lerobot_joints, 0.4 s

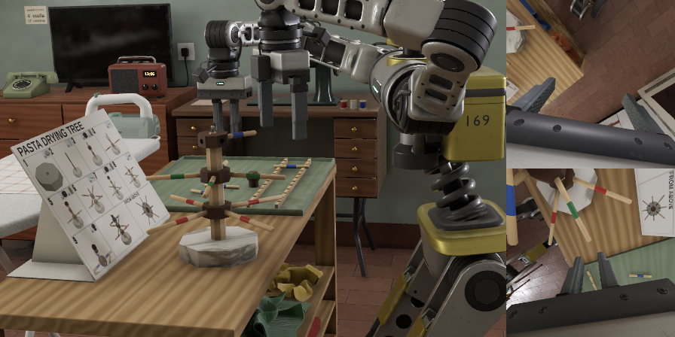R joints 110 41 -95 104 -73 94 -8, 421 -152 1031, 0 1 -100, 95 -32 0, 24. L joints 6 117 22 115 -53 101 -122, 300 345 1135, 0 0 -100, -42 91 0, 110. Torso joints 380. Base. Camera 301 1658 1391, 4 -97 -24, -100 -3 -4
{"right_j1.pos": 109.6, "right_j2.pos": 40.6, "right_j3.pos": -94.7, "right_j4.pos": 103.9, "right_j5.pos": -73.3, "right_j6.pos": 94.1, "right_j7.pos": -8.0, "right_grip.pos": 22, "left_j1.pos": 5.7, "left_j2.pos": 117.4, "left_j3.pos": 21.6, "left_j4.pos": 114.9, "left_j5.pos": -52.8, "left_j6.pos": 100.6, "left_j7.pos": -122.5, "left_grip.pos": 100, "t1.pos": 379.6, "forward.pos": 0.0, "left.pos": 0.0, "turn_left.pos": 0.0}

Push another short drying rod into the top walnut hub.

{"right_j1.pos": 102.4, "right_j2.pos": 53.5, "right_j3.pos": -95.9, "right_j4.pos": 101.7, "right_j5.pos": -81.9, "right_j6.pos": 92.3, "right_j7.pos": -48.6, "right_grip.pos": 26, "left_j1.pos": 5.7, "left_j2.pos": 117.5, "left_j3.pos": 21.7, "left_j4.pos": 114.9, "left_j5.pos": -52.8, "left_j6.pos": 100.6, "left_j7.pos": -122.4, "left_grip.pos": 100, "t1.pos": 379.6, "forward.pos": -0.2, "left.pos": 0.0, "turn_left.pos": 0.0}
